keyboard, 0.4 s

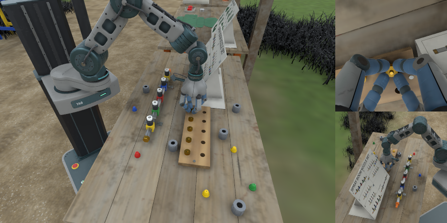R 103 553 668, 0 100 0, 95 1 32, 16, tips 0 -16 157, 17 0 157, 0 19 157, -18 0 157. Base. Camera 588, -1 65 76, 100 2 0

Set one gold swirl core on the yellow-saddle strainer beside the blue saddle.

> r10 x16 thumb 0 9 -6 index -13 0 -12 middle 0 -13 -10 ring 13 0 -11
